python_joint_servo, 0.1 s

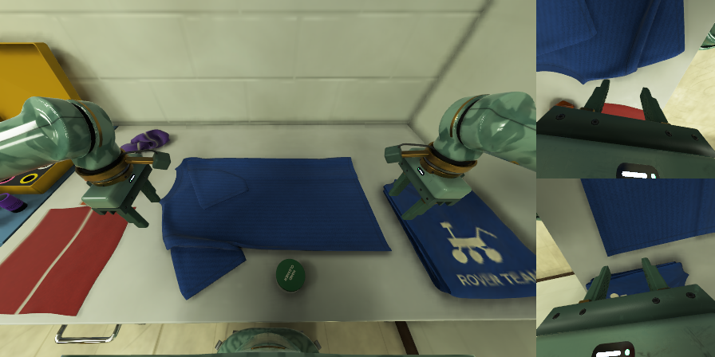R joints 84 70 -68 125 131 -121 6, 406 -312 950, 0 0 -100, 100 0 0, 55. L joints 87 66 -72 131 132 -122 17, 386 270 952, -1 0 -100, -100 -1 1, 55. Torso joints 269. Base. Head 0 49. Camera 174 0 1301, 66 0 -75, 0 -100 0
right.servo_j([1.460, 1.224, -1.193, 2.186, 2.279, -2.118, 0.097])
right.gripper.move(0.055)
left.servo_j([1.520, 1.144, -1.254, 2.286, 2.304, -2.130, 0.304])
left.gripper.move(0.055)
torso.move(0.269)
base.move(0.000, 0.000, 0.000)
head.move(0.000, 0.849)

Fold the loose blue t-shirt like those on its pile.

right.servo_j([1.452, 1.224, -1.193, 2.188, 2.270, -2.111, 0.094])
left.servo_j([1.516, 1.138, -1.261, 2.293, 2.295, -2.127, 0.315])
head.move(-0.002, 0.849)
